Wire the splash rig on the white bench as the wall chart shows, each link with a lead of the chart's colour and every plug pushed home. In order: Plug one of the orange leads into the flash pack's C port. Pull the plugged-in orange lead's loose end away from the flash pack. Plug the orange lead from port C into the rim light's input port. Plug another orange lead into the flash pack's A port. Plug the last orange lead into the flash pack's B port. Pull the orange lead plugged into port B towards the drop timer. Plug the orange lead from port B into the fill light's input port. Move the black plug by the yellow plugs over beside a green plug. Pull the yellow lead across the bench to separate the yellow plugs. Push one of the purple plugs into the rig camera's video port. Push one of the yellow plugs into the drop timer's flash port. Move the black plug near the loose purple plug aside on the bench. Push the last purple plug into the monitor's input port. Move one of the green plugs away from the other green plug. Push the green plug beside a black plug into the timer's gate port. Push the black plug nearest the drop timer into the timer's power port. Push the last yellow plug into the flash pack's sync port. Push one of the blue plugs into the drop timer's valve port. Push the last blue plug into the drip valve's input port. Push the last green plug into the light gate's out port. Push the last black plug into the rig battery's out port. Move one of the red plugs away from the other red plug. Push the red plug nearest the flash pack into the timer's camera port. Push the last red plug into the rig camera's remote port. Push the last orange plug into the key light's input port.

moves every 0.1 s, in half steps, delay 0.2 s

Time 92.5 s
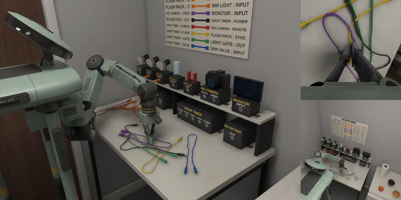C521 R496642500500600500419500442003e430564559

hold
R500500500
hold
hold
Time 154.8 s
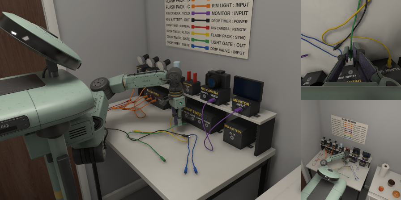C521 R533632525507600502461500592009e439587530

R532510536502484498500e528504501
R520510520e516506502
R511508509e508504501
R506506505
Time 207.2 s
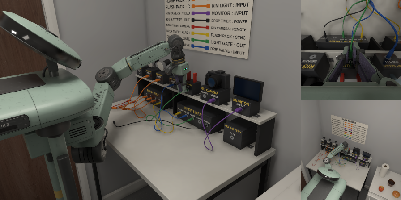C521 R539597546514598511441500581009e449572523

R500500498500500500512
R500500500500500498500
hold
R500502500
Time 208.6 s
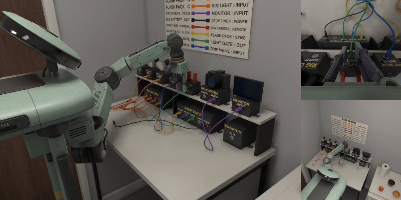C521 R538594545515598511441500580022e448571523

R391522502498486502500e396512499
R386536512498472504500e394518495
R388540514496460504500
R386544516496454504500e405530488
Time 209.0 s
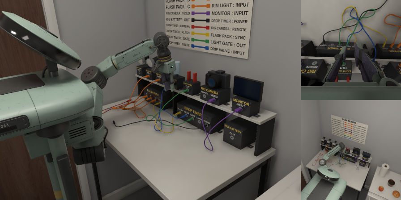C521 R520593543515598512437500577022e430571522

R385544518496452504500e407530482
R387546520494452503500e410524472
R389544518494454503500e415520467
R385548518496452504500e416522461
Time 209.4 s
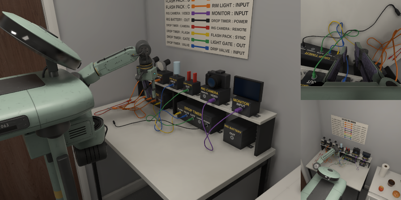C521 R495602546509599514415500553022e408577519

R389548518496454502500e422522457
R391552518496454502500
R398554517496454502500
R400564515494452501500
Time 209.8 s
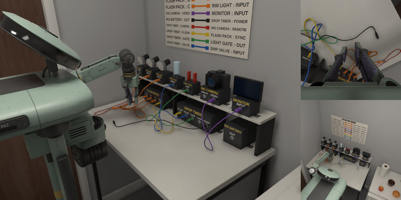C521 R470613550503599513402500520022e389582510

R410570514494454501500e448530460
R436568511496460502500e465520470
R461560506498464502500
R484546502498476500500
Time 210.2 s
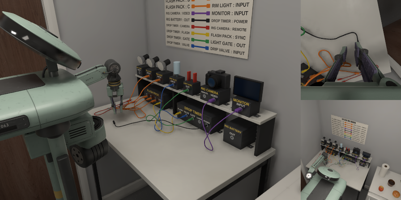C521 R449626554499600509401500484022e376589501

R496530502500490500500
R500516500
R500506500
R500502500
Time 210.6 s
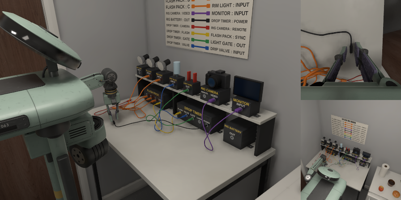C521 R443637555497600507406500466022e373593499

hold
hold
R498508500
R498514500
R498516502
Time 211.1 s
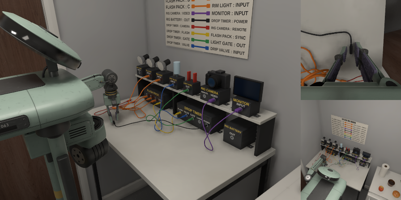C521 R443638555497600508406500466022e373593499

R500516502
R500516500
R500516500500500500478
R500510500
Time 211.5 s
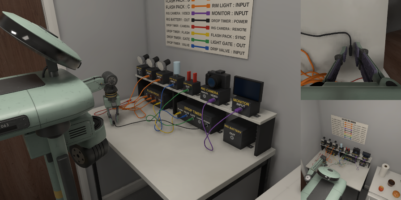C521 R443641555497600507406500466022e372595499

hold
hold
hold
R502486496500500496500
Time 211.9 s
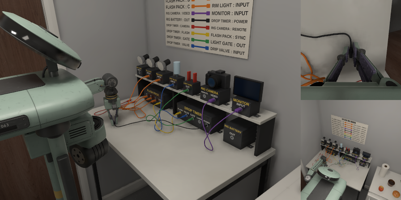C521 R443643555497600507406500466010e372596499

R507470491501502494500e497488492
R517454476503508494500e497478488
R531442459503514494500
R547444435501520494500
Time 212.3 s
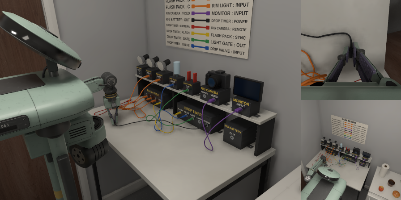C521 R444640554499600508406502467010e371595498

R559454416501526494500e502486498
R564466406501530494500e506488503
R567476405499530492500e509492509
R569484403497530492500e516494518
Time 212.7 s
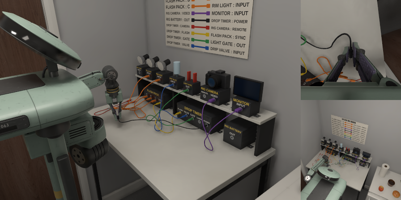C521 R453629540505599510402507481009e372591497

R569488401497530494500e523490525
R569492399497532494500e529488529
R569492401497530492500
R569492403497530492500
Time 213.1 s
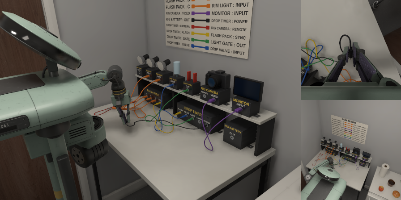C521 R468624519511599508401511504009e375588500

R575492402497532492500e560476545
R580490408497532494500e573466546
R584488415497530494500e596480561
R591488419495530493500e621492569
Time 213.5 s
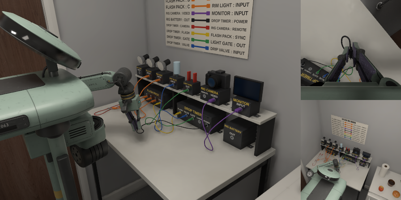C521 R483623498518598504405516526009e386584508

R598486428496530496500e643502572
R603482437498530496500e657506559
R607482445498530498500e658510543
R605482457498530498500e641502521
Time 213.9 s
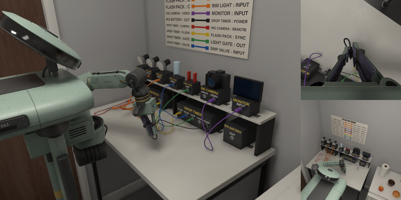C521 R503620481521598498414519546009e411580522

R596484470498530498500e610494504
R589482479500530498500
R576486488500528496500
R563488491500526496500
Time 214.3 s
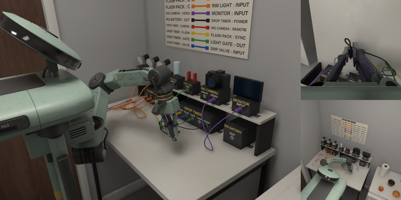C521 R525616471519598492427520565009e442580527

R553490496500522498500
R538492498500514500500
R522496498
R510498499
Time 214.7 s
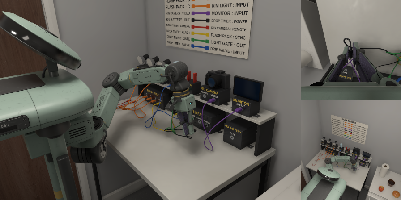C521 R539613469518598488441521578009e457580526

R504500500500500498500
hold
hold
R517498514
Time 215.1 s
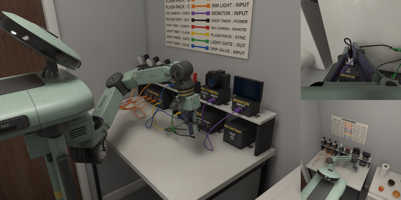C521 R542613468518598488443521579009e460580525

R535498528e515498496
R548500535
R554500538
R558504539
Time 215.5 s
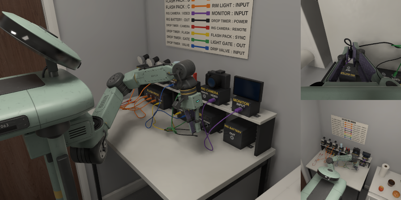C521 R546612472518598487443521579009e462580525

R562506541
R560510537e533504490
R559516533e536504488
R556528522e537514490
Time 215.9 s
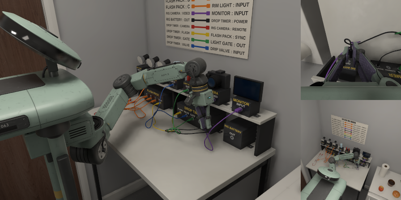C521 R559613480518598487443521579009e470582523

R553544514e533522494
R542558503e526526497
R529562493
R521556492
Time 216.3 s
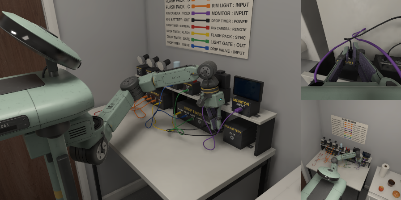C521 R571619486518598487443521579009e478585521

R517544496
R514532502
R512518503
R510510503
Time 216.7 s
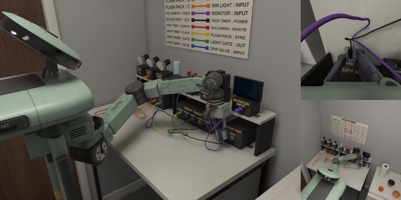C521 R577631485518598488443521580009e482591521

hold
R502502500
hold
hold
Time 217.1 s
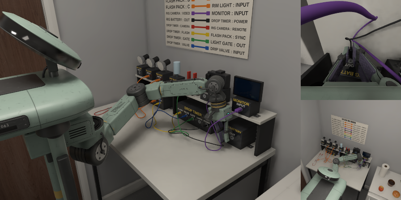C521 R579634485518597487443521579009e484593521

R504502502502498498500
R510502503
R510502505502498496500
R510502505505498494500
R509502507507496489500e487490505
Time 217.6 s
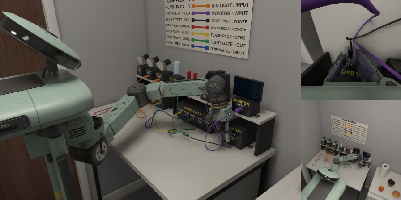C521 R580634486519597489443521579009e484593521

R511500507510496485500
R515498510507498489500
R517496514505498492500
R517496512
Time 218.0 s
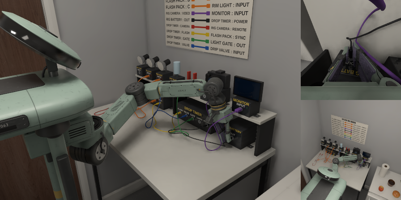C521 R581635486526596494442520579009e482592521

hold
R504498502500500498500
R498498500
R498498498500500498500
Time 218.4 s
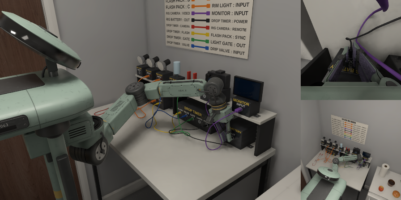C521 R582635487527596495442520579009e482591521

hold
hold
R500498500500500498511
hold
R500498500500500498500
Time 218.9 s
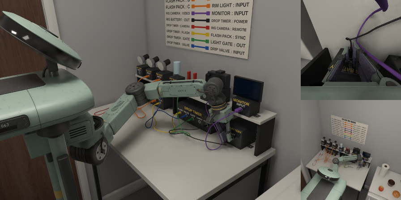C521 R582635487527596495442520579009e482591521

hold
hold
hold
hold
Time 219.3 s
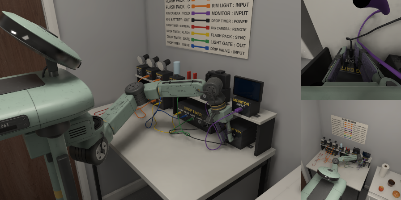C521 R582635487528596495442521579021e482591522

hold
R494486499
R488470501
R482448502e486470497
R478432502e485462494
R475422503502500504500e491460489
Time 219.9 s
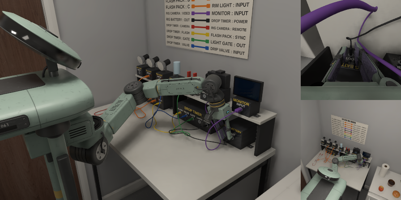C521 R580630487528596495442521579021e481590522

R475420505503500508500
R473420505507502511500e514474481
R470424501509502513500e516474480
R455436491511500513500
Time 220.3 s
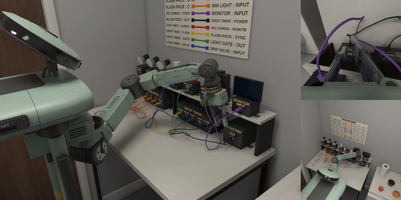C521 R575613488525597497442517579021e478582519

R438452477511500513500
R429468470510500515500
R423480464508500515500e474470495
R424490462505502511500e466478502
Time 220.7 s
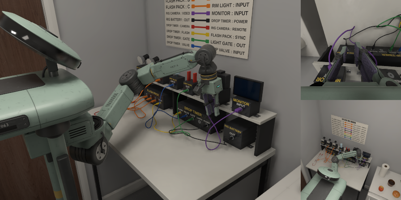C521 R564600485516599504441506581021e478575516

R424496462499500506500e463490510
R422502457497500506500e460496514
R426506458495500506500e464498512
R434506463e469500511
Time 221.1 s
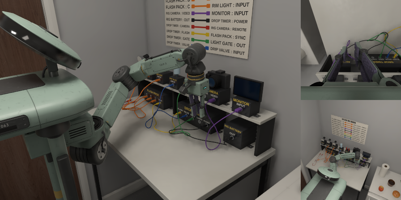C521 R547598476510599507441500581021e471570517

R445506470e475500507
R468506480e488500503
hold
hold
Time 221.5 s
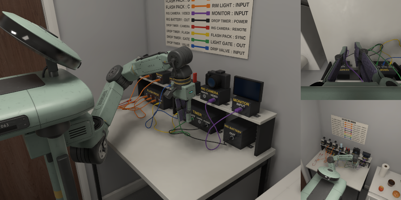C521 R533599469508599506441500581021e463570519

hold
hold
B501504500
B502510500
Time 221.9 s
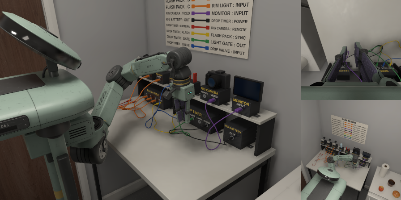C521 R533599469508600505441500581021e463570519

B504518500
B505525500
B507530500
B508534500
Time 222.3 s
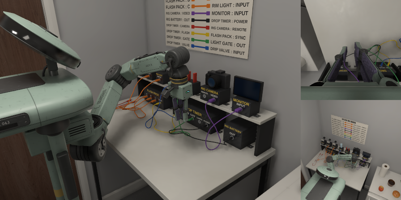C521 R531599473507600505441500581021e462570523

B508537499
B508539499
B508539500
B508538500
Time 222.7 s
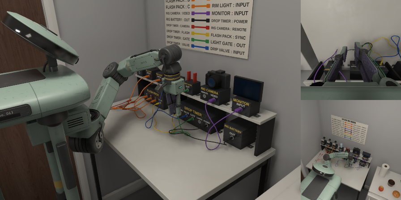C521 R525599488508600505442500581021e456570537

B507534500
B506531500
B505525500
B504519500
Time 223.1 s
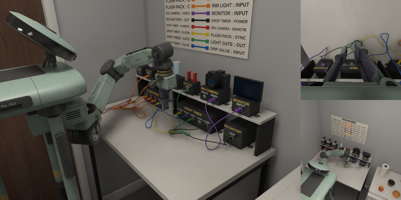C521 R518599503508600505442500581021e449570552

B503512500
hold
hold
hold
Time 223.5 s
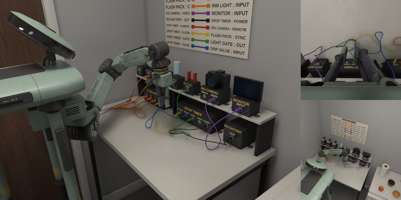C521 R515599510508600505442500581021e445570561

hold
hold
hold
hold
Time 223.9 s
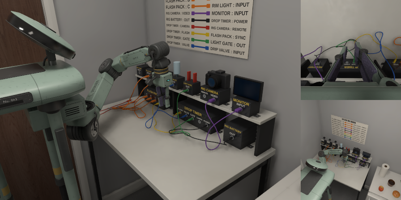C521 R515599510508600505442500581021e445570560

R485504523
R471510549
R455518580500502500500
R443522600500504500500e412546537
R436522610500504502500e385528524
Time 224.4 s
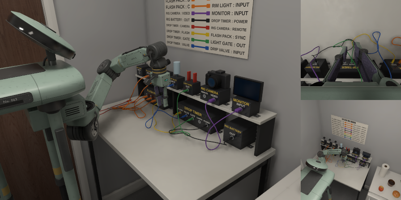C521 R512600515508600505442500581021e441573563

R434522609e379512507
R436522606500504502500e390514498
R438522610e396514491
R438522608502502500500e407516488
